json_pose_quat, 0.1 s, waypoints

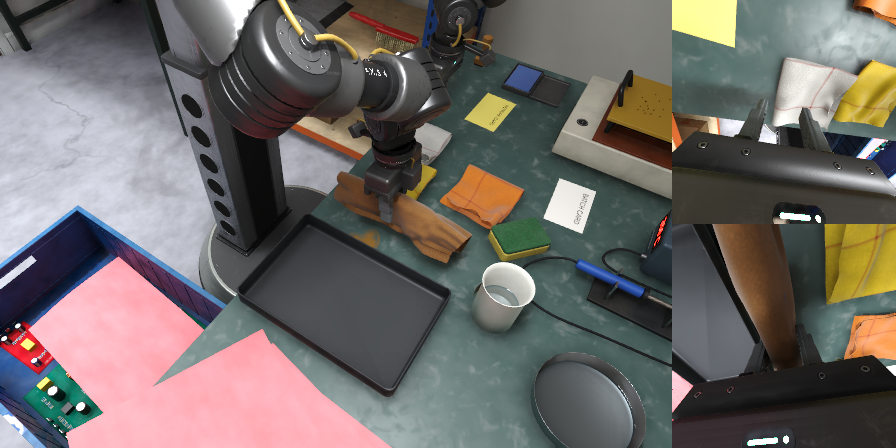R 414 -127 84, 10 0 -99, 1 100 0, 33. L 333 192 76, -1 -7 -100, -1 -100 7, 45. Base. Camera 637 -634 741, -35 51 -79, 83 56 0
{"right": {"position": [0.414, -0.127, 0.084], "rotation": [0.050, 0.006, 0.999, -0.002], "gripper": 0.033}, "left": {"position": [0.333, 0.192, 0.076], "rotation": [0.035, 0.999, -0.004, -0.003], "gripper": 0.045}, "base": [0.000, 0.000, 0.000]}

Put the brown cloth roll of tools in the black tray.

{"right": {"position": [0.414, -0.144, 0.087], "rotation": [0.052, 0.002, 0.999, -0.002], "gripper": 0.030}, "left": {"position": [0.332, 0.192, 0.076], "rotation": [0.037, 0.999, -0.004, -0.002]}, "base": [0.000, 0.000, 0.001]}
